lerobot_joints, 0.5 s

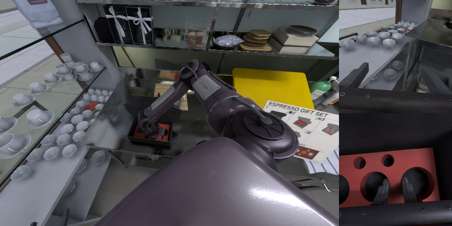R joints 81 33 -126 98 -61 -35 28, 445 -243 875, 26 -32 -91, -77 -64 0, 25. L joints -40 57 -13 94 20 25 -135, 407 373 909, 90 -33 -29, -35 -94 -4, 110. Torso joints 872. Base. Head -42 52. Camera 110 -49 1576, 46 -41 -79, -67 -74 0
{"right_j1.pos": 81.2, "right_j2.pos": 33.1, "right_j3.pos": -126.2, "right_j4.pos": 97.9, "right_j5.pos": -61.1, "right_j6.pos": -34.8, "right_j7.pos": 27.5, "right_grip.pos": 23, "left_j1.pos": -40.4, "left_j2.pos": 56.7, "left_j3.pos": -12.8, "left_j4.pos": 93.9, "left_j5.pos": 20.4, "left_j6.pos": 24.7, "left_j7.pos": -135.0, "left_grip.pos": 100, "t1.pos": 872.2, "forward.pos": 0.0, "left.pos": 0.0, "turn_left.pos": 0.0, "pan.pos": -42.0, "tilt.pos": 52.0}

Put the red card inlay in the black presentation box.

{"right_j1.pos": 80.7, "right_j2.pos": 32.9, "right_j3.pos": -126.4, "right_j4.pos": 97.2, "right_j5.pos": -60.6, "right_j6.pos": -34.9, "right_j7.pos": 27.2, "right_grip.pos": 36, "left_j1.pos": -40.3, "left_j2.pos": 56.6, "left_j3.pos": -12.9, "left_j4.pos": 93.8, "left_j5.pos": 20.4, "left_j6.pos": 24.7, "left_j7.pos": -135.0, "left_grip.pos": 100, "t1.pos": 872.2, "forward.pos": 0.1, "left.pos": -0.2, "turn_left.pos": 0.0, "pan.pos": -41.9, "tilt.pos": 52.0}
